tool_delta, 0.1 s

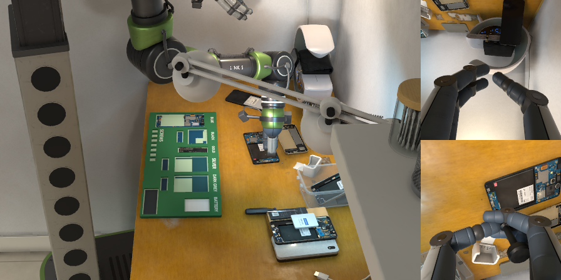R 161 1003 1349, 2 98 17, 4 -17 98, 0, tips 0 4 125, 12 -1 128, -12 4 128. L 99 752 1655, 77 64 -8, 8 4 100, 4, tips 0 11 146, 12 -10 147, -12 -10 147. Base. Camera 1054, 0 58 81, 100 0 0

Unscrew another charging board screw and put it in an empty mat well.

R507503500502488575500t500514487i500486490m500489493 L500500500500500500501t500501500i500500500m500500500 B500500500
